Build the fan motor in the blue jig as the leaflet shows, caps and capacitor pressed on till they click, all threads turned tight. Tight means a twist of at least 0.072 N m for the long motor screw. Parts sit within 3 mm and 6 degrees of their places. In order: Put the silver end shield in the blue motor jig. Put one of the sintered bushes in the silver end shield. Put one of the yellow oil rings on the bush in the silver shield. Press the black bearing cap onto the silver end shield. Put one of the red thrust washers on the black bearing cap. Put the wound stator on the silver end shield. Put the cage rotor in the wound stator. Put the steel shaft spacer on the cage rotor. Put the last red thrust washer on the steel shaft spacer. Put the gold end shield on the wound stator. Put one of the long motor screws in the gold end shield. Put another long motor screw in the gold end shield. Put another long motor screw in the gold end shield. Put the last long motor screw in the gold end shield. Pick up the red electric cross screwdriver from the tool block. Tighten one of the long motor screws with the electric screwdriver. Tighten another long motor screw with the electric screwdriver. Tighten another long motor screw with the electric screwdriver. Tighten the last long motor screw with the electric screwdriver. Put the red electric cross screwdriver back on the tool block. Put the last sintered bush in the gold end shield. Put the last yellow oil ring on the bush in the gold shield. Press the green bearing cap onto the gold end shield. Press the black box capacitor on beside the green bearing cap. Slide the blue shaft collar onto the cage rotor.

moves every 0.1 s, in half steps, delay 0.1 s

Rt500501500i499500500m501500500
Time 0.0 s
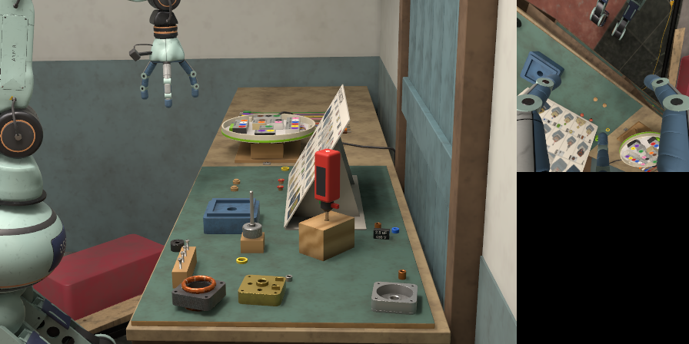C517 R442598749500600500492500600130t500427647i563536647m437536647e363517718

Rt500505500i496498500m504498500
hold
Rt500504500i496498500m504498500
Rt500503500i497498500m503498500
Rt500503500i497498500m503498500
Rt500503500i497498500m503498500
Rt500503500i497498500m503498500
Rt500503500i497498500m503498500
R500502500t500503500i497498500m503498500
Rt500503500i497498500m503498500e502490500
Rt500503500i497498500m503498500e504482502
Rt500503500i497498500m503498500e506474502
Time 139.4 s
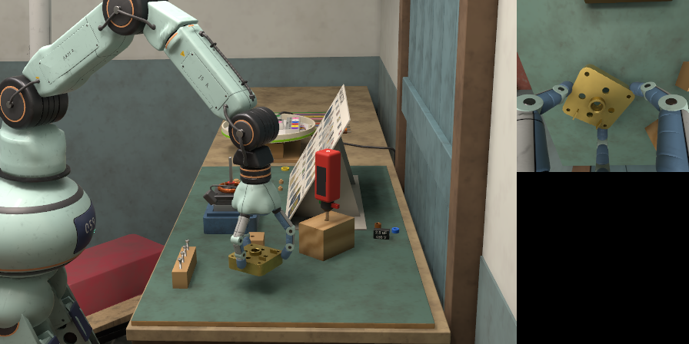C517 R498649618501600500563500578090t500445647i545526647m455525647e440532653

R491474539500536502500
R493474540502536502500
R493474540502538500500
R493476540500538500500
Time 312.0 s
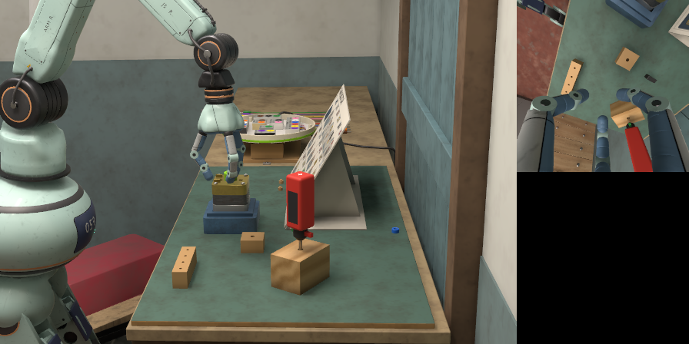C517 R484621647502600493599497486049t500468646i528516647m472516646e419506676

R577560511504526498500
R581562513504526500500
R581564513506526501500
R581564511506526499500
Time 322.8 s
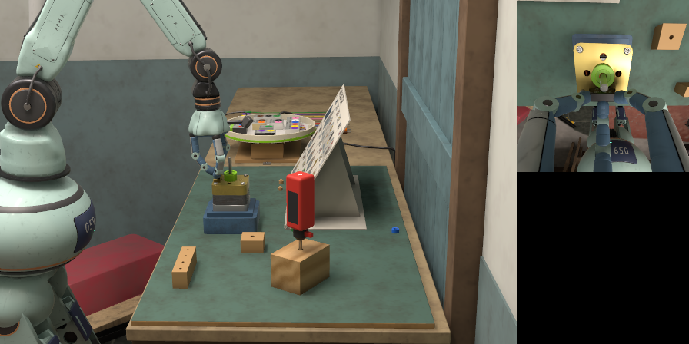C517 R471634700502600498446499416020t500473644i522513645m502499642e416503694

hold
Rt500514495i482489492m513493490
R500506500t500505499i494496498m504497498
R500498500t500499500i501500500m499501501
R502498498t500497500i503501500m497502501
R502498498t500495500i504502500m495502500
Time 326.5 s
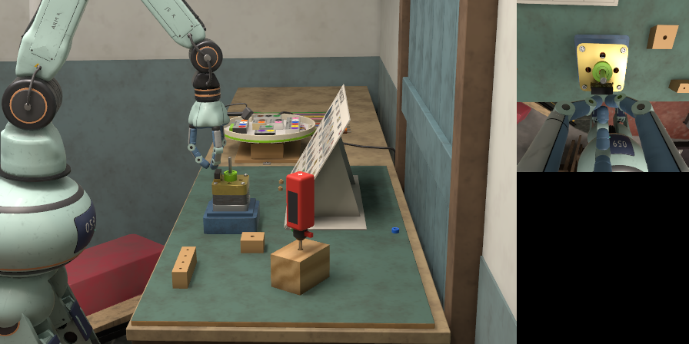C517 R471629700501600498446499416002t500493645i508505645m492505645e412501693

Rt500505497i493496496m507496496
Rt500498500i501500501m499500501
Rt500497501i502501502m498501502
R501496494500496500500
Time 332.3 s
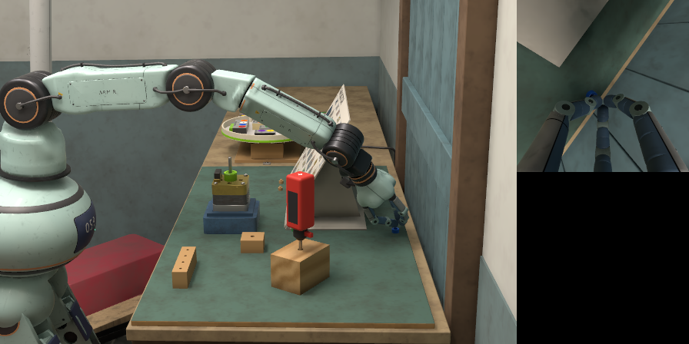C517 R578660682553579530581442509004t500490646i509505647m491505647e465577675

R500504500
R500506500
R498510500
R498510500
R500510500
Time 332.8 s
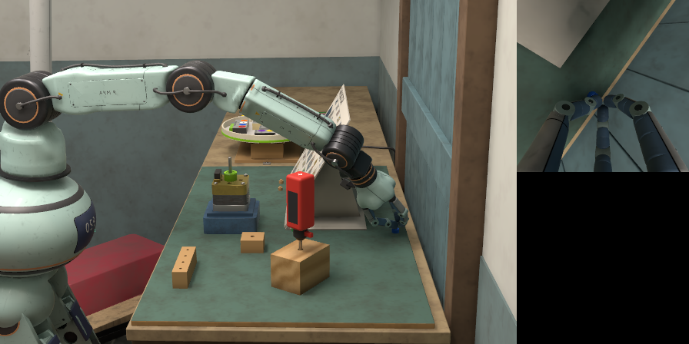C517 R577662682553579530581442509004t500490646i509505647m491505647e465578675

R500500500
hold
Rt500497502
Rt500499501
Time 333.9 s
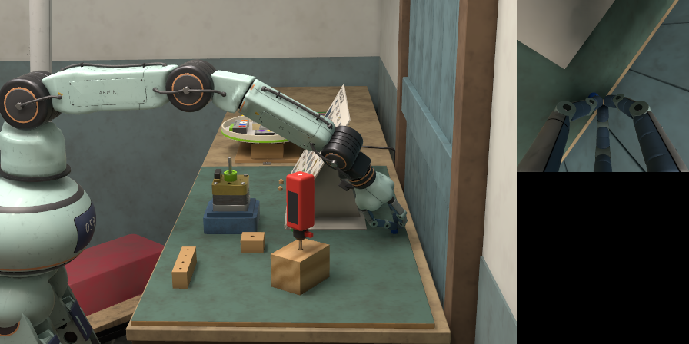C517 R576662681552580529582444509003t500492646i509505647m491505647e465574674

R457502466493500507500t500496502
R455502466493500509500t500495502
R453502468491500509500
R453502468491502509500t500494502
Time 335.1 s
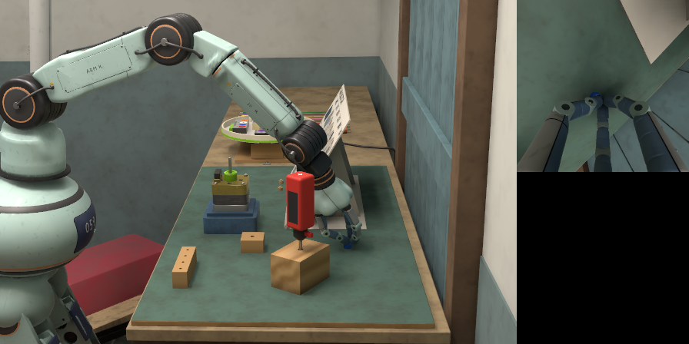C517 R546662659538591515590460515004t500491646i509505647m491505647e456550667

R479498484t500493504
R485492489498500504500t500493504
R493484493
R498480498
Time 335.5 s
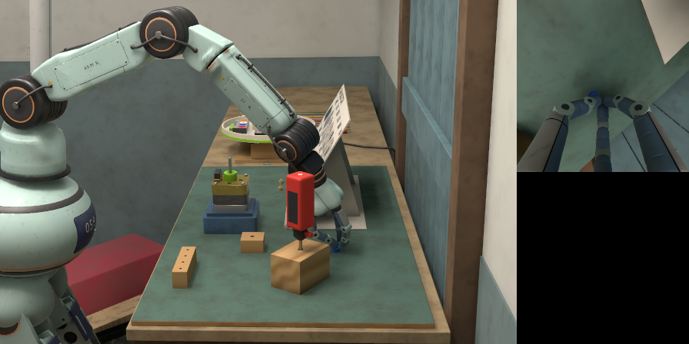C517 R541660655535593512592463516007t500486649i509505647m491505647e454546667

R502482500t500502499
Rt500505498
Rt500505497
hold
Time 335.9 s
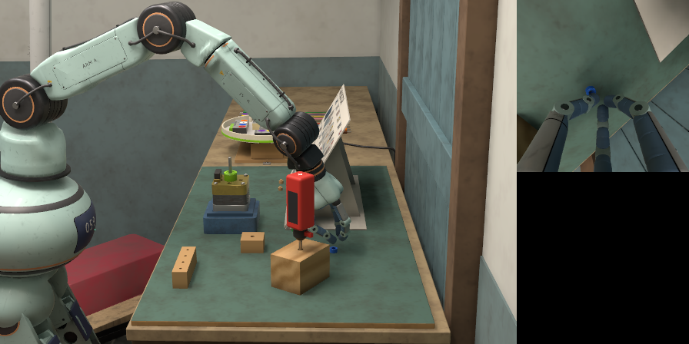C517 R541658655535593512592463516006t500487648i509505647m491505647e454545667

Rt500500499i502501500m498501500
R500498500498500506500t500488500i511506500m489506500
R498496500495500516500
R498496500492500523500i509505500m491505500
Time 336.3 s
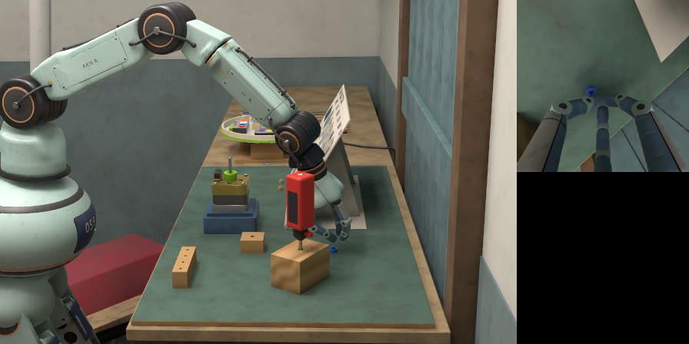C517 R541657655530595511593468517021t500481647i516509646m484509647e455546668

R498496500492502527500
R500494500489502529500
R498494500489500531500
R500496500490500525500
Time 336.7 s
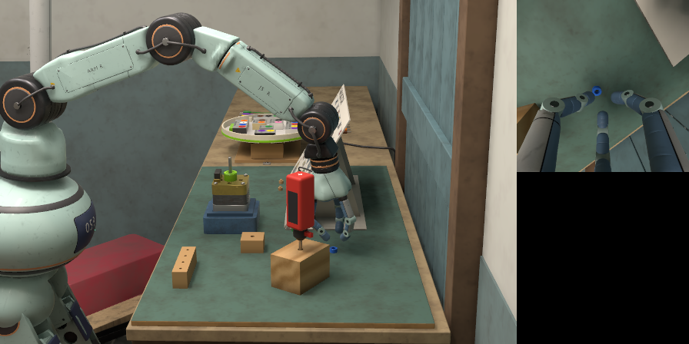C517 R540656655509599504598490518029t500477647i520511647m480511647e459554670

R500496500492500519500
R498498500495500512500
hold
hold
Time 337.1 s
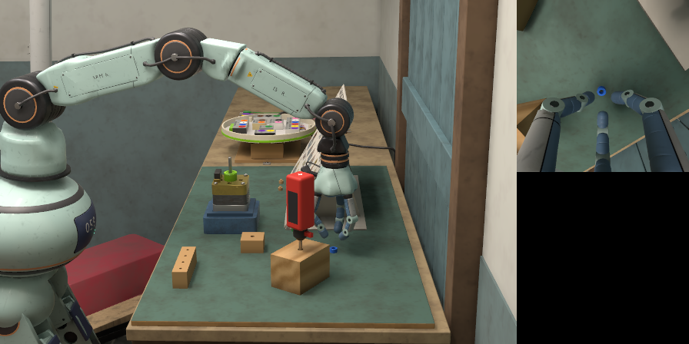C517 R540656655500600499598500518030t500477647i520511647m480511647e461560671

hold
hold
R498510500
R498522502502500500500
R496532502
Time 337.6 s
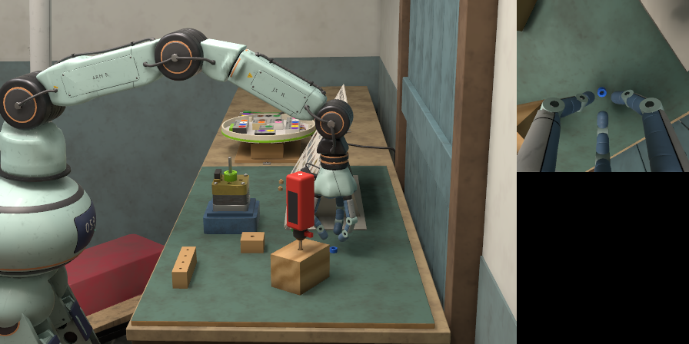C517 R539658655500600500598500518030t500477647i520511647m480511647e461561671

R498538500
R498530500
R498520500
R500508500
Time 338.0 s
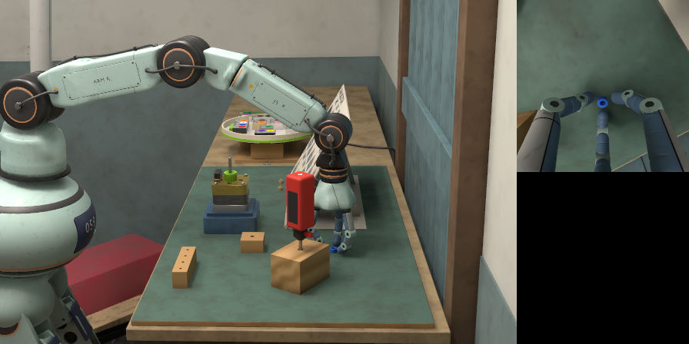C517 R539664655500600500598500518030t500477647i520511647m480511647e462564671

hold
hold
Rt500505500i496498500m504498500
hold
Rt500505500i496498500m505498500
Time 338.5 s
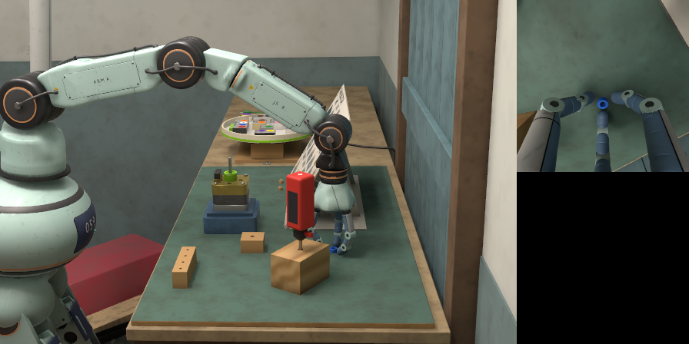C517 R539664655500600500598500518026t500479647i519511647m481511647e462564671

Rt500505500i496497500m505497500
Rt500505500i496498500
Rt500505500i496497500m505497500
Rt500505500i495498500m505497500
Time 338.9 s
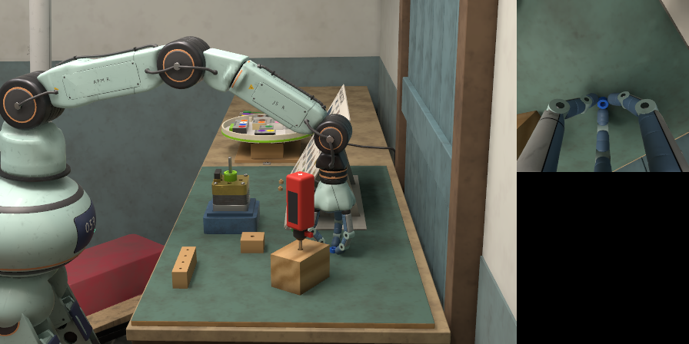C517 R539664655500600500598500518016t500485647i514508647m486508647e462564671

Rt500502499i498499499m502499499
Rt500505497i494497496m506497496
Rt500508496i490494494m510494494
R498496502t500508496
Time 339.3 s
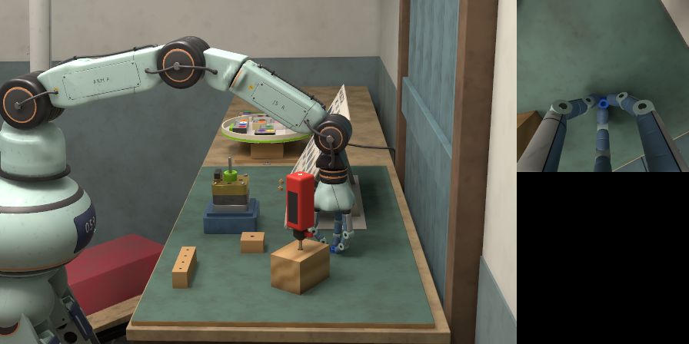C517 R539664655500600500598500518013t500486647i513508646m487507647e462564671

R498480504500496500500
R485460513500490500500
R463442529500482500500
R448430542500476500500
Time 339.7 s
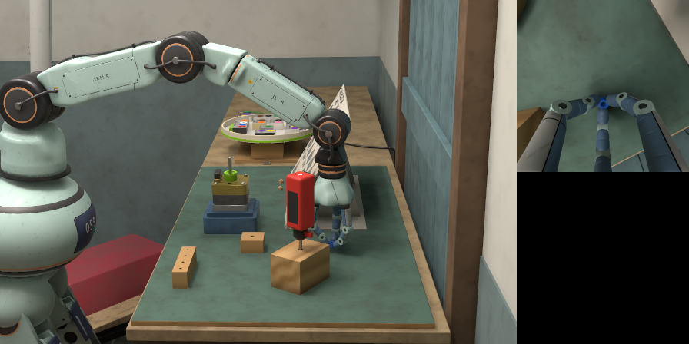C517 R536659657500600500597500523012t500487646i512507646m488507646e459554673

R438430549500474500500
R431436552500472502500
R431440554500472502500
R429442554500472502500
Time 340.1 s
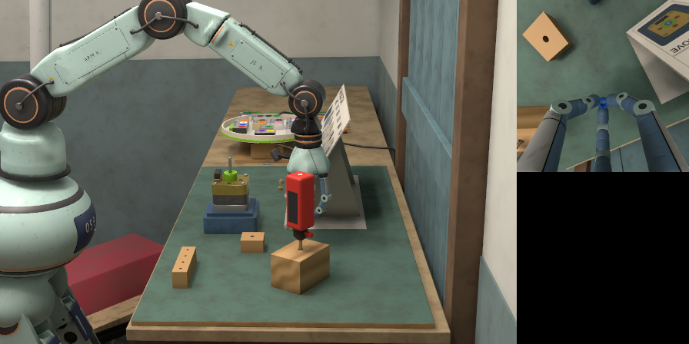C517 R523644668500600500591500542012t500487646i512507646m488507646e448532679

R427442556500472502500
R429446556502474502500
R427446558502472502500
R427448558500472502500
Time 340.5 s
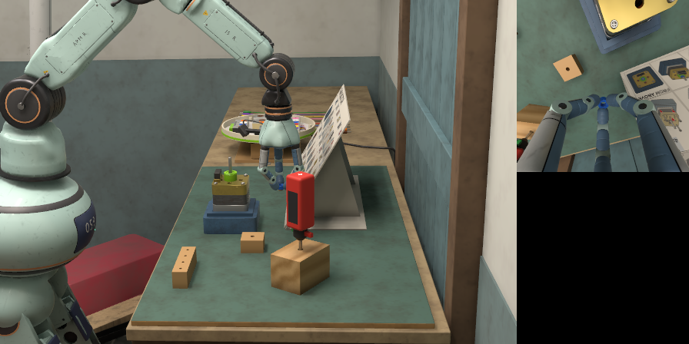C517 R507632680501600500580499560012t500487646i512507646m488507646e435516686

R425450560500472502500
R427454558502474502500
R431460554502476502500
R442468547500478502500
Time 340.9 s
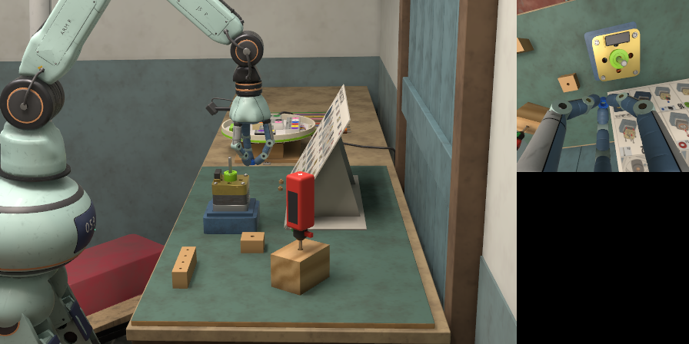C517 R491621692501600500566499575012t500487646i512507646m488507646e419505691

R455480536500484502500
R470494526500488502500
R485510513
R496514504502498502500
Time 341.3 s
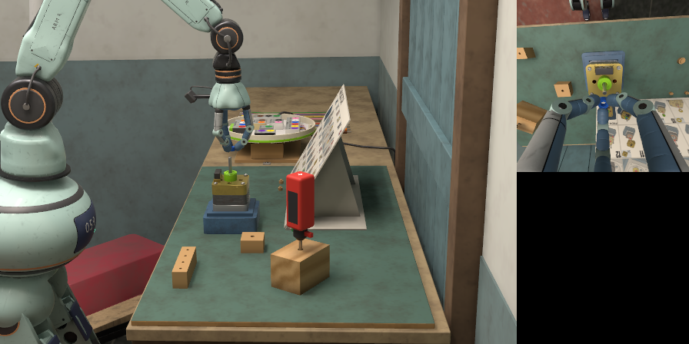C517 R482618699500600500557500582012t500487646i512507646m488507646e414502693

hold
R500500500
hold
hold
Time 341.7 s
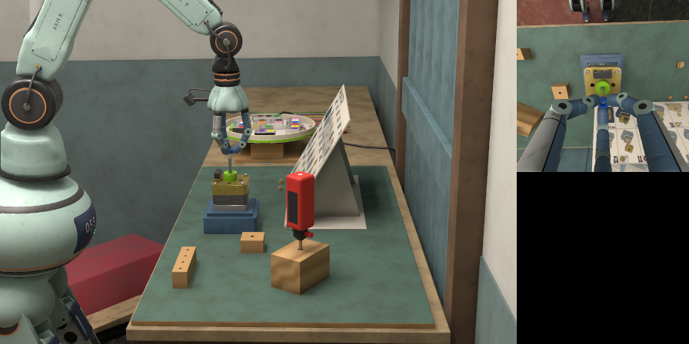C517 R481619699499600500557500582012t500487646i512507646m488507646e414502692

hold
R500502500
R500506500
R498508500
R498510500
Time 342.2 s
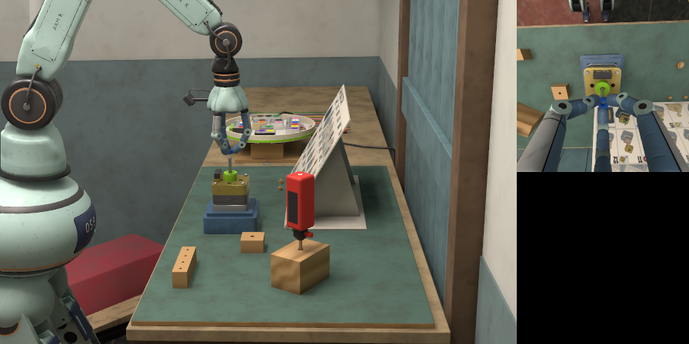C517 R481620699499600501557500582012t500487646i512507646m488507646e415502692

R498512500
R500512500
R500510500
R500500500
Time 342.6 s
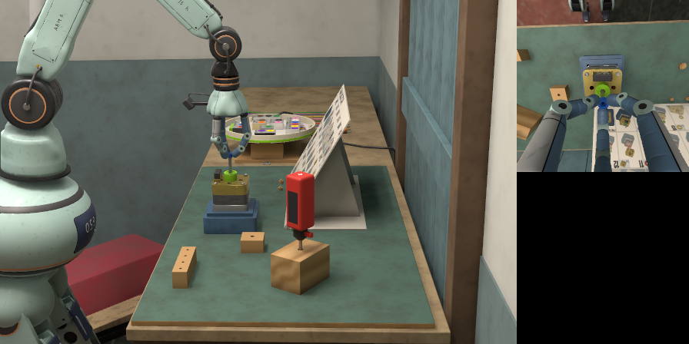C517 R481622699499600500557500582012t500487646i513507646m488507646e416503693

R500498500i492494496m508495496
hold
hold
hold
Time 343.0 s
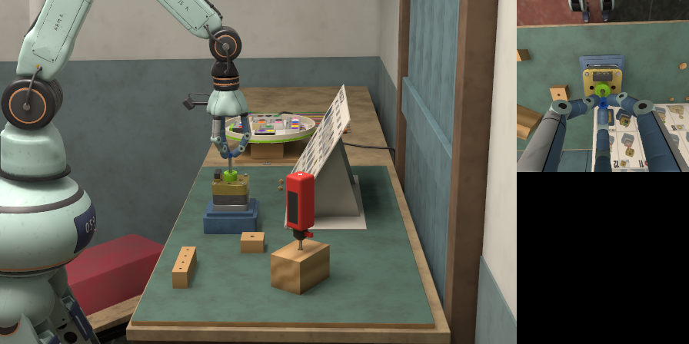C517 R481622699499600500557500582012t500487646i513507646m488507646e415503693

hold
R500494500
R500488500
R500488500
R500490500
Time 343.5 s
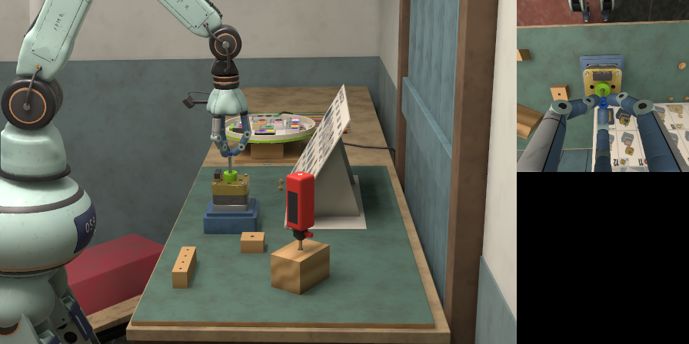C517 R481620699500600501557500582012t500487646i513507646m488507646e414502692

hold
hold
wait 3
R502502498i491494495
R502506496
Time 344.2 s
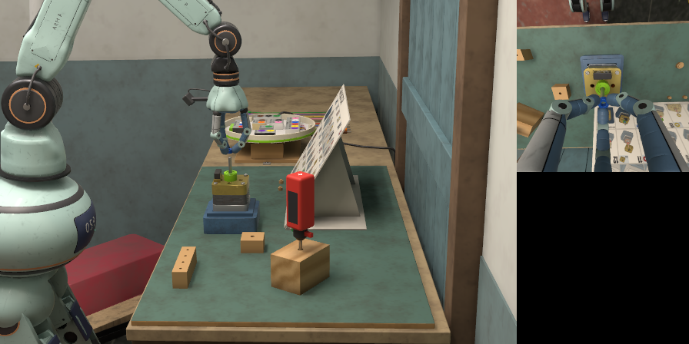C517 R481619699499600500557500582012t500487646i513507646m488507646e414502692

R502510498
R500512500
R500512500
R500510500
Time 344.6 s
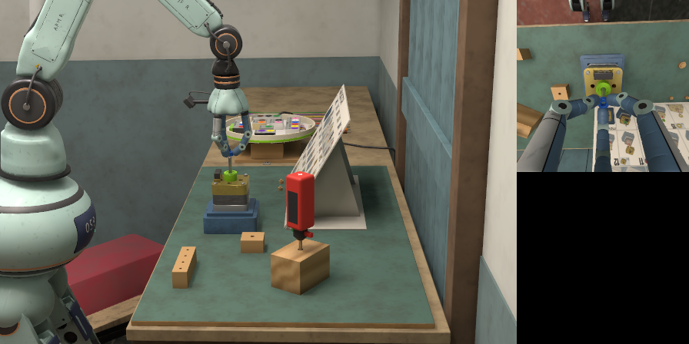C517 R481622699499600501557500582012t500487646i513507646m488507646e416503692

R500508500
hold
hold
hold
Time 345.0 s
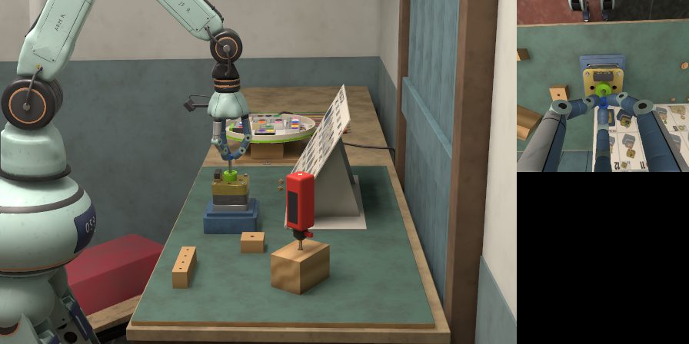C517 R482623699499600501557500582012t500487646i513507646m488507646e416503692

R500512500
R500524500
R500530500
R500528500
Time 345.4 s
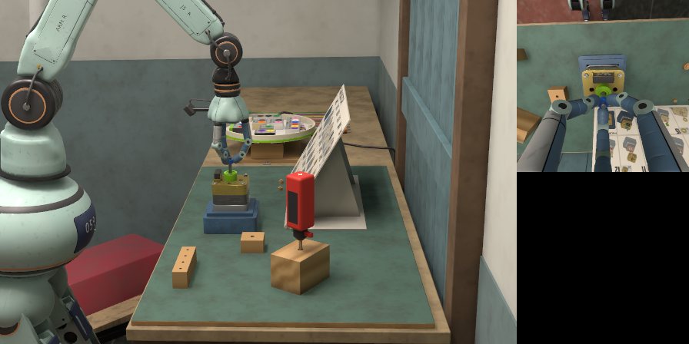C517 R482627699499600501557500582012t500487646i513507646m488507646e419505693

R500522500
R500516500
hold
R500502500
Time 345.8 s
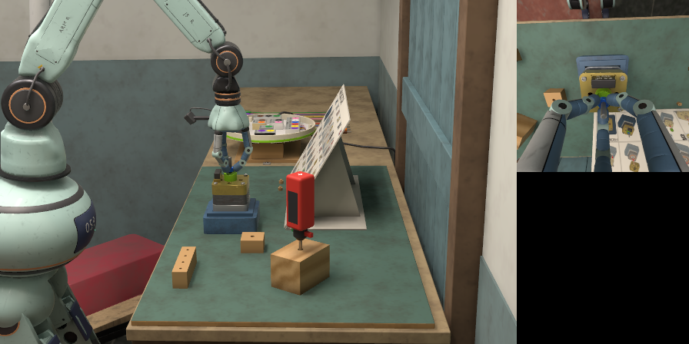C517 R481631699499600500557500582012t500487646i513507646m488507646e421506693

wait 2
Rt500504498i495497497m504497498
Rt500499500i499500500m501500500
Rt500498500i502501500m498501500
R500498500t500496500i504502500m496502500
